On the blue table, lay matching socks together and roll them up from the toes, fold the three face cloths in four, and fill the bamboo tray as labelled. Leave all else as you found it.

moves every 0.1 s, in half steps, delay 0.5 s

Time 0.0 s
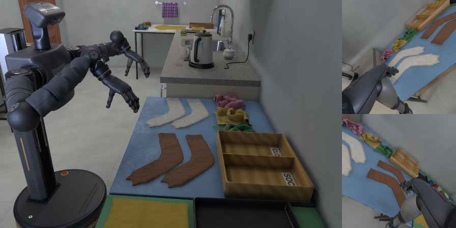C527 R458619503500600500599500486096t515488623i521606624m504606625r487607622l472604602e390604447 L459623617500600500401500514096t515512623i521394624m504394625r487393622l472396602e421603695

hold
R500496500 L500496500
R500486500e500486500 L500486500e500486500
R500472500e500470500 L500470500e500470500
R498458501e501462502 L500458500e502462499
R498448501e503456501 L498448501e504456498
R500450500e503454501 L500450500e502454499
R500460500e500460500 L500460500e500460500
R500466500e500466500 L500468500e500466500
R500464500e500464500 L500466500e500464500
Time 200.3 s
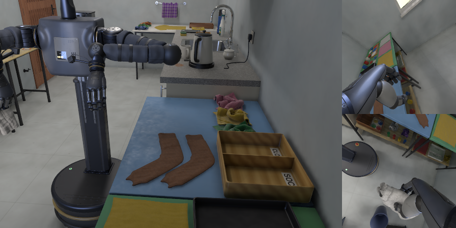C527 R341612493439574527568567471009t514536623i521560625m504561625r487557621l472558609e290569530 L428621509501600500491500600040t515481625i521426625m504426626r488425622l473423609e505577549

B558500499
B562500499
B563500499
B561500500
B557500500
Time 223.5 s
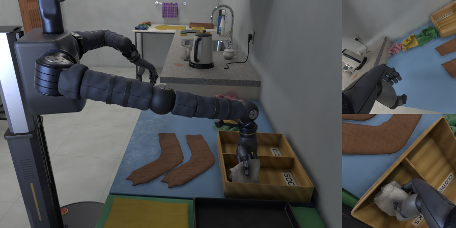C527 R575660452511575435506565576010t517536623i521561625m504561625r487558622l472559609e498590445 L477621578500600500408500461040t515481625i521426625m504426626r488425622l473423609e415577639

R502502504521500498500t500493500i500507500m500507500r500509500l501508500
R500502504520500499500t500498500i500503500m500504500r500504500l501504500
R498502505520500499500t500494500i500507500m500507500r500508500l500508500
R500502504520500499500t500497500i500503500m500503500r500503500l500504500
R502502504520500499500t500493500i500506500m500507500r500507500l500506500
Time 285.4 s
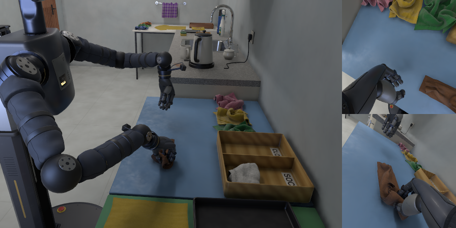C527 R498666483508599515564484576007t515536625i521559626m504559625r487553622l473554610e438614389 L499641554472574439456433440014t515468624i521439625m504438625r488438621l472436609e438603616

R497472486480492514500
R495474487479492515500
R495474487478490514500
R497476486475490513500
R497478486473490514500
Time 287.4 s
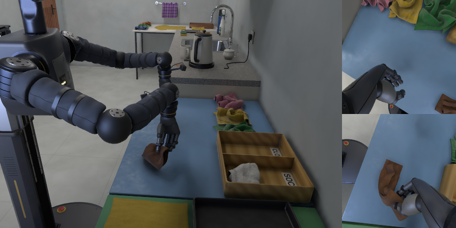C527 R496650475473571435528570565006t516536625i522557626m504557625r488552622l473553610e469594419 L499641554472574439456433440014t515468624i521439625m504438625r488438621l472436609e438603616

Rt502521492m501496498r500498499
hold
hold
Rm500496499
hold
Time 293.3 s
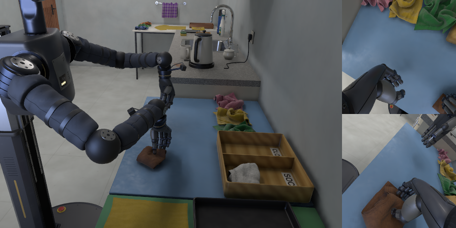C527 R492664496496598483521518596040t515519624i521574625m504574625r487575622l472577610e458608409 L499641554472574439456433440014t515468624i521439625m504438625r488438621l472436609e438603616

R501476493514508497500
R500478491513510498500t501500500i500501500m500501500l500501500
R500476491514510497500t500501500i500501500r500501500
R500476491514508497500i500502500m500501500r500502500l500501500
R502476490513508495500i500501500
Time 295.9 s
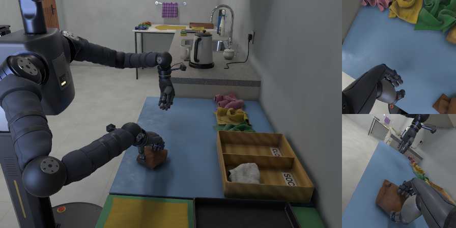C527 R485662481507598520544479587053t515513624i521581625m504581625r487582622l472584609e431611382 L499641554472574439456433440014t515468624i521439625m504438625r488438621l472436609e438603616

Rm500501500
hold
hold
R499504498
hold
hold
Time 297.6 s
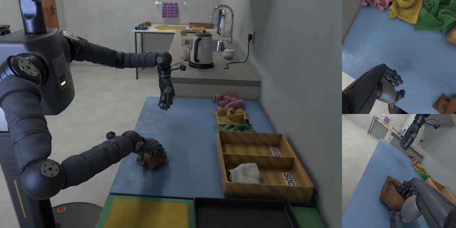C527 R485667481507597521544478587054t515513624i521581625m504581625r487582622l472584609e430613383 L499641554472574439456433440014t515468624i521439625m504438625r488438621l472436609e438603616

Rt500505500i500495500m500495500r500495500l500495500
hold
Rt500505500i500495500m500495500r500495500
Rt500504500i500495500m500495500r500495500l500496500
R499506498t500504500i500495500m500495500r500494500l500495500
Ri500495500m500495500r500494500
Rt500504500i500495500m500495500r500494500l500495500
R498508496t500504500i500495500m500495500r500494500l500495500
Rt500504500i500494500m500495500r500494500l501495500
Rt500504500i500494500m500495500r500494500l501495500
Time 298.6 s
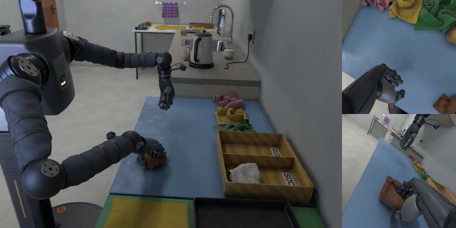C527 R485667481507597521544478587043t515519624i521577625m504576625r487574622l472576609e430613383 L499641554472574439456433440014t515468624i521439625m504438625r488438621l472436609e438603616

Rt500504500i500494500m500495500r500494499l500495500
R500508496t500504500i500493500m500495500r500493499l500495500
Rt500505500i500493499m500495500r500494500l500495500
R498508496t500505500i500492499m500495500r500495500l500494500
R498508496t500505500i500496499m500495500r500495500l500495500
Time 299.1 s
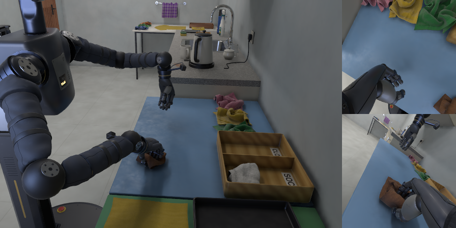C527 R485667481508597521544477587033t515524624i521573626m504571625r487566622l473569609e430613383 L499641554472574439456433440014t515468624i521439625m504438625r488438621l472436609e438603616

Rt500505500i500498500m500495500r500494500l500494500
R498508496t500506500m500494500r500494500l500494500
Rt500506500r501493499l500494500
R498508496t500507499m500496499r501493499l500494500
Rt500508499m500499499r501493499l500494500
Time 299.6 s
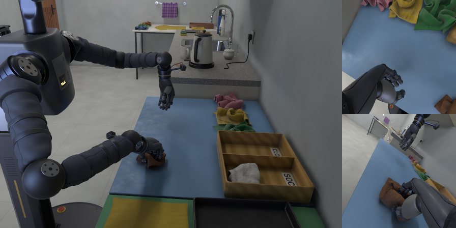C527 R485666481508597521544478587023t515529625i521568626m504566626r487558622l472560609e430613383 L499641554472574439456433440014t515468624i521439625m504438625r488438621l472436609e438603616

R498508496t500508499
R498506496t500504499i500497499m500498499r500502499l500501500
Rt500510497i500493498m500496499r500507499l501510500
Rt501516494i500489497m501494498
R498508496499502503500t501519493i500488497m501493498
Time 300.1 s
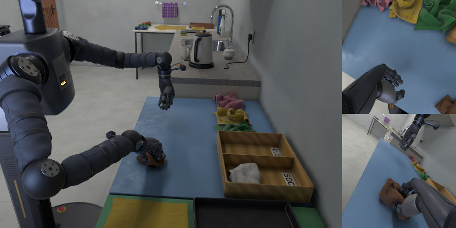C527 R485666481508597521544478587017t515533625i521568626m504563626r487551623l472551610e430613383 L499641554472574439456433440014t515468624i521439625m504438625r488438621l472436609e438603616

Rr500501500
R498506496r500499499
hold
Rm500494498r500498499
hold
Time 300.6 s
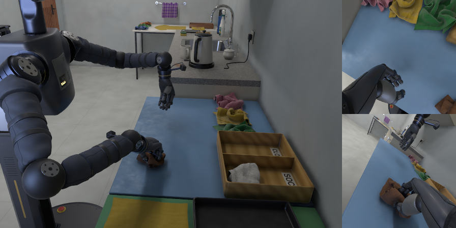C527 R485666481507597521545478587009t516540623i521565625m504563625r487558622l473559610e430613383 L499641554472574439456433440014t515468624i521439625m504438625r488438621l472436609e438603616

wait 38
R500494500493498504500
R500484500486498507500
R503472501478498509500
R505460502474496511500
R507452501472496512500
R506452499471496510500
R505452497471494510500
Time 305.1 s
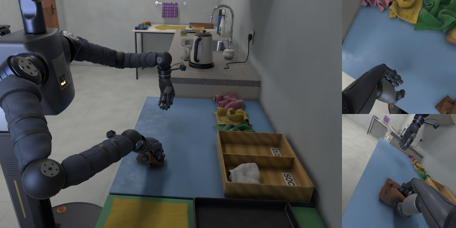C527 R485664481505599516545483588008t515540623i522564625m504562625r487557621l473560610e432612383 L499641554472574439456433440014t515468624i521439625m504438625r488438621l472436609e438603616

R505452493471494510500
R507452487471494508500
R508454485471494508500
R508454480471494508500
R509456478471492508500
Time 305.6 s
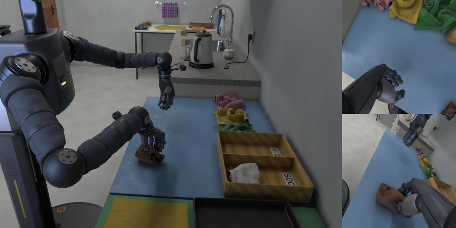C527 R486653479495599491541511590007t515540623i522564625m504561625r487556621l473560610e445606390 L499641554472574439456433440014t515468624i521439625m504438625r488438621l472436609e438603616

R510460475471492508500
R510462475472494507500
R510464472476494506500
R510466470479492504500
R510468466482492500500
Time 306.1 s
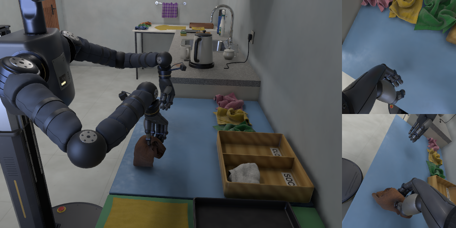C527 R487641474489593466535535587007t515541623i522563625m504561625r487556621l473560610e457597397 L499641554472574439456433440014t515468624i521439625m504438625r488438621l472436609e438603616

R511470461484494499500
R513472455483494502500
R515472454483492502500e501458488
R514474452485492501500e498446483
R513476451485492501500e496448484
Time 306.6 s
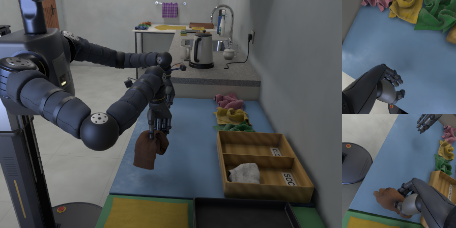C527 R491630465489582444527557578006t516541623i521563625m504561625r487556621l473560610e462589401 L499641554472574439456433440014t515468624i521439625m504438625r488438621l472436609e438603616

R510484459487494500500e494460488
R510488470491496500500e495476491 Le498496501
R505494484
R502500495498500501500
hold
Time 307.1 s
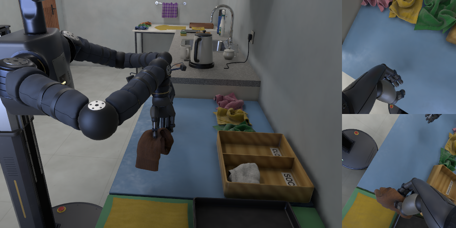C527 R494623453492573433522567571006t516541623i521563625m504561625r487556621l473560610e461578397 L499641554472574439456433440014t515468624i521439625m504438625r488438621l472436609e438603616

R498500501
hold
hold
hold
hold
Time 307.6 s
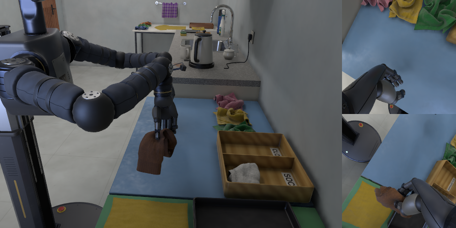C527 R496621447493569428520571567006t516541623i521563625m504561625r487556621l473560610e461574396 L499641554472574439456433440014t515468624i521439625m504438625r488438621l472436609e438603616

R500500500
hold
hold
hold
hold
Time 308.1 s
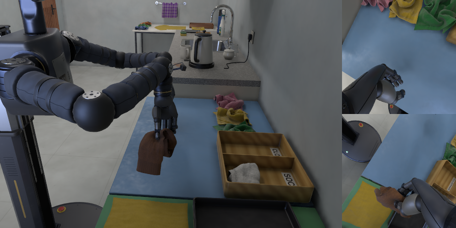C527 R496621447493569428520571567006t516541623i521563625m504561625r487556621l473560610e461574396 L499641554472574439456433440014t515468624i521439625m504438625r488438621l472436609e438603616

hold
hold
hold
hold
hold
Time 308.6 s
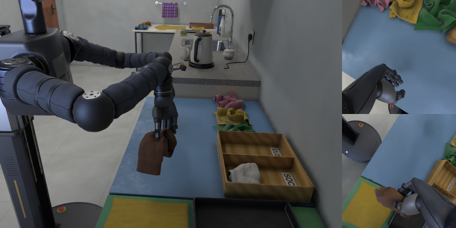C527 R496621447493569428520571567006t516541623i521563625m504561625r487556621l473560610e461574396 L499641554472574439456433440014t515468624i521439625m504438625r488438621l472436609e438603616

hold
hold
hold
B503500503
B512500512
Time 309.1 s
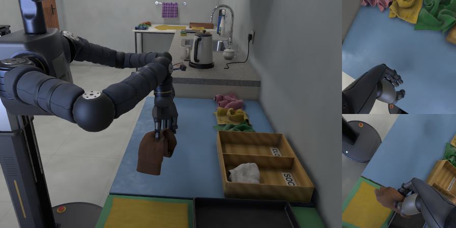C527 R496621447493569428520571567006t516541623i521563625m504561625r487556621l473560610e461574396 L499641554472574439456433440014t515468624i521439625m504438625r488438621l472436609e438603616

B527501527
R508504503 L505504502 B541502544
L508506507 B551503554
R508502507 B557503559
R500498504 B559504560
B556504558
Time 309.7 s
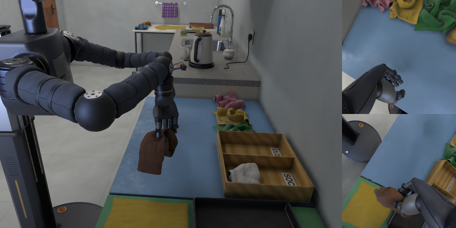C527 R499620449495569428519571568006t516541623i521563625m504561625r487556621l473560610e469574399 L500640555473574438457434439014t515468624i521439625m504438625r488438621l472436609e440603619

B550503551
B541502539
B528502527
R495498494 L495496496 B513501513
R491496491 L495496494
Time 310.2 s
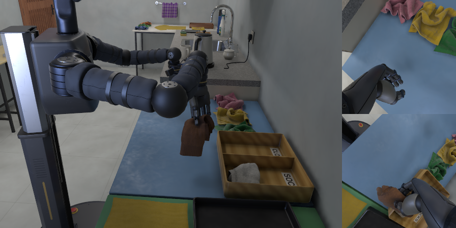C527 R537621480509569429504571570006t516541623i521563625m504561625r487556621l473560610e519574425 L516641584486574434471433432014t515468624i521439625m504438625r488438621l472436609e442602633

hold
hold
R504502503
L504502503
hold
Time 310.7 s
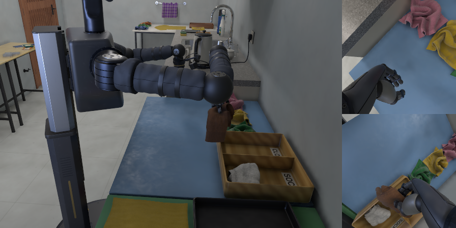C527 R554621500517569430496572570006t516541623i521563625m504561625r487556621l473560610e537575439 L522641601493573432479433429014t515468624i521439625m504438625r488438621l472436609e443603640

hold
hold
hold
B500500500
hold
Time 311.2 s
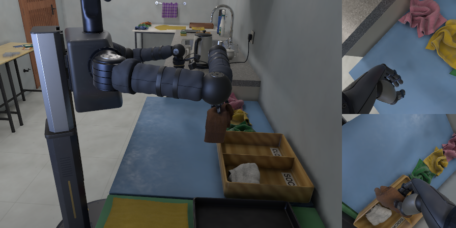C527 R554621499517569430497572570006t516541623i521563625m504561625r487556621l473560610e537575439 L522641600493574433478433429014t515468624i521439625m504438625r488438621l472436609e443603639

hold
hold
hold
hold
hold
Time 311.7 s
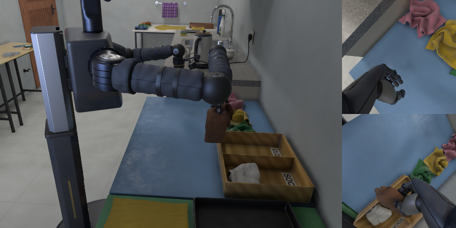C527 R554621499517569430497571570006t516541623i521563625m504561625r487556621l473560610e537575439 L521641600493574433478433429014t515468624i521439625m504438625r488438621l472436609e443603639

hold
hold
hold
hold
hold
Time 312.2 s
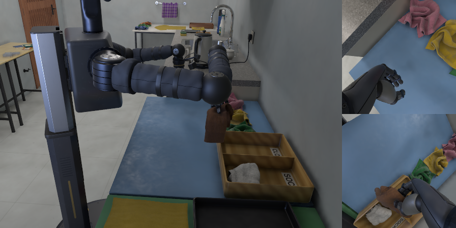C527 R553621499517569430497571570006t516541623i521563625m504561625r487556621l473560610e537575438 L521641600493574433478433429014t515468624i521439625m504438625r488438621l472436609e443603639

hold
hold
hold
hold
hold
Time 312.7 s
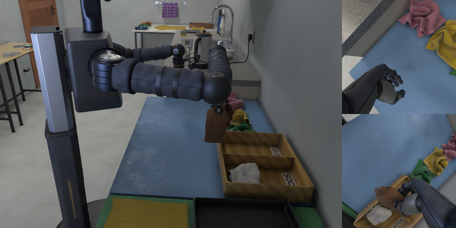C527 R553621498517569430497571570006t516541623i521563625m504561625r487556621l473560610e537575438 L521641600493574433478433429014t515468624i521439625m504438625r488438621l472436609e443603639

hold
hold
hold
hold
hold
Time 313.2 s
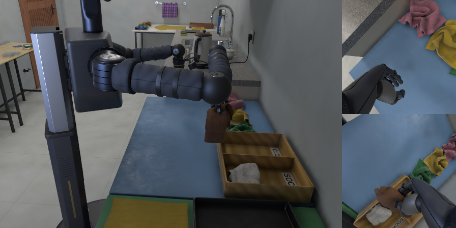C527 R553621498517569430497571570006t516541623i521563625m504561625r487556621l473560610e537575438 L521641600493574433478433429014t515468624i521439625m504438625r488438621l472436609e443603639

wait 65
R512498492
R524498481
R538498469500502500500
R548496462
R552496458500502500500
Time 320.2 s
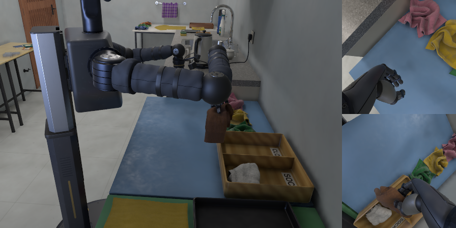C527 R553621498517569430497571570006t516541623i521563625m504561625r487556621l473560610e537575438 L521641600493574433478433429014t515468624i521439625m504438625r488438621l472436609e443603639

R552498458502502499500
R552498460502502499500
R552498460500502500500
R551498458
R551500458500502500500
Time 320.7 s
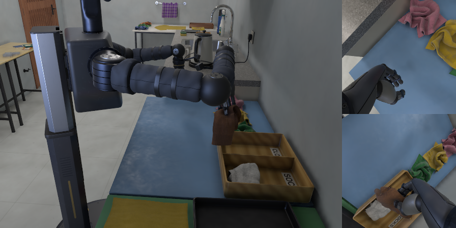C527 R563620491516569430497571570006t516541623i521563625m504561625r487556621l473560610e535574434 L521641600493574433478433429014t515468624i521439625m504438625r488438621l472436609e443603639

R552500458
R554500457
R557502457e500494500
R557504457e503494505
R557504457e505494509
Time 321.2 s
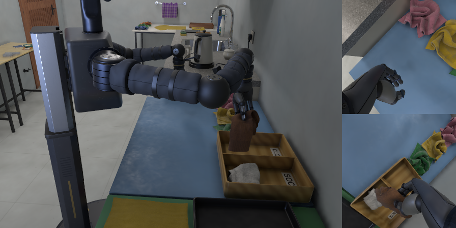C527 R577620480514570430499571570006t516541623i521563625m504561625r487556621l473560610e534574430 L521641600493574433478433429014t515468624i521439625m504438625r488438621l472436609e443603639

R554506457
R549508459
R540512459
R529518460
R520526460
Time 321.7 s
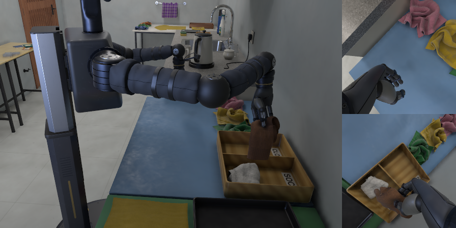C527 R592621468514570430499571571006t516541623i521563625m504561625r487556621l473560610e534573430 L521641600493574433478433429014t515468624i521439625m504438625r488438621l472436609e443603639

R514540461
R509552464
R505548470
R502538481
R500520491
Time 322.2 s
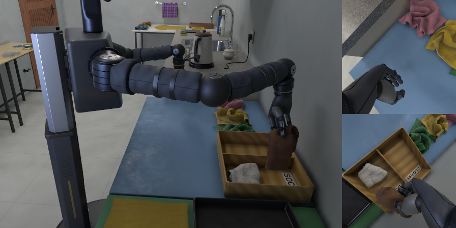C527 R604625456514570430499571571006t516541623i521563625m504561625r487556621l473560610e535575432 L521641600493574433478433429014t515468624i521439625m504438625r488438621l472436609e443603639

hold
hold
hold
hold
hold
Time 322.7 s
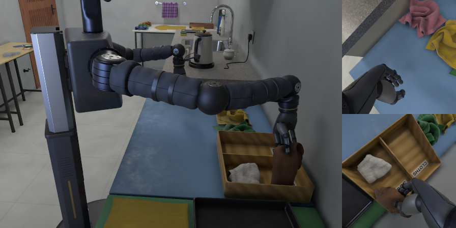C527 R605636449514570430499571570006t516541623i521563625m504561625r487556621l473560610e534579430 L521641600493574433478433429014t515468624i521439625m504438625r488438621l472436609e443603639

hold
hold
hold
hold
hold
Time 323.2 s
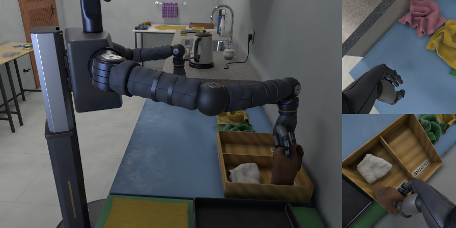C527 R605636449514570430499571570006t516541623i521563625m504561625r487556621l473560610e534579430 L521641600493574433478433429014t515468624i521439625m504438625r488438621l472436609e443603639

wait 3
R496502493
R495504487
R496506479
R495510478
R494514476502500499500
R495516478
R497520481
R498522483
R498524487
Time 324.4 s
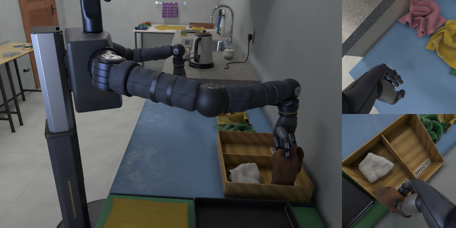C527 R605637446514570430499571571006t516541623i521563625m504561625r487556621l473560610e532580427 L521641600493574433478433429014t515468624i521439625m504438625r488438621l472436609e443603639

R499526494
R499528498e502504504
R499526503
R500520504
R499516503
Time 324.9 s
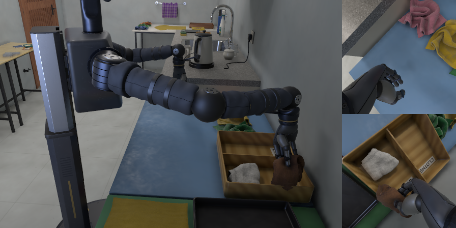C527 R604642441514570430500570571006t516541623i521563625m504561625r487556621l473560610e530582424 L521641600493574433478433429014t515468624i521439625m504438625r488438621l472436609e443603639

R500510500
R500502500
hold
hold
hold
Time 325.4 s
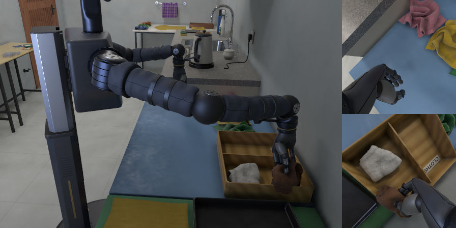C527 R604650441514570430500570571006t516541623i521563625m504561625r487556621l473560610e531584425 L521641600493574433478433429014t515468624i521439625m504438625r488438621l472436609e443603639

hold
R500504504497500499500
R503508510496502500500
R504512516492502502500
R504514521491502500500
R502518521493500499500
R501518520494500501500
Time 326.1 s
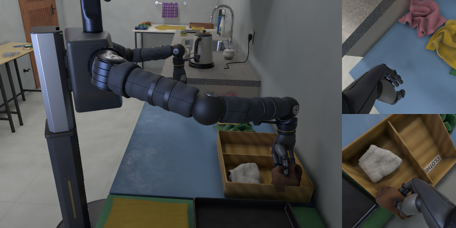C527 R604650441515570430500571571006t516541623i521563625m504561625r487556621l473560610e531584425 L521641600493574433478433429014t515468624i521439625m504438625r488438621l472436609e443603639

R503518519
R503518519
R503520519502500499500
R503520514504500498500
R501516511506500499500
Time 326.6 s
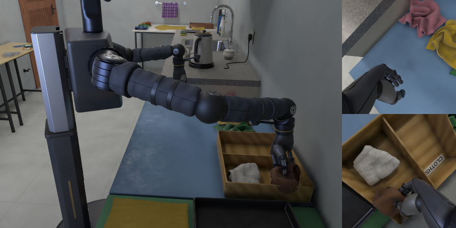C527 R605654445513566426500575566006t516541623i521563625m504561625r487556621l473560610e534586432 L521641600493574433478433429014t515468624i521439625m504438625r488438621l472436609e443603639

R501512506
hold
hold
hold
R499502498511500499500
